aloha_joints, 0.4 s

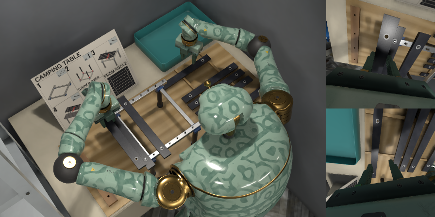R joints 84 40 -71 84 -143 124 68, 549 -253 169, -1 1 -100, -94 -35 0, 46. L joints 120 46 -109 105 -106 101 24, 475 221 236, 1 0 -100, -2 -100 0, 33. Torso joints 324. Base. Camera -244 462 1557, 41 -29 -86, -62 -79 -3
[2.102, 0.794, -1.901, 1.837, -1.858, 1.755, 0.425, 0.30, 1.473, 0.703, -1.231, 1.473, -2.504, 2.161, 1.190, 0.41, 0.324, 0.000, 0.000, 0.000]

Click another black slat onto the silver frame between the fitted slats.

[2.046, 0.648, -1.836, 1.848, -1.850, 1.728, 0.600, 0.00, 1.311, 0.709, -1.162, 1.298, -2.545, 1.999, 1.370, 0.42, 0.324, 0.000, 0.000, 0.000]
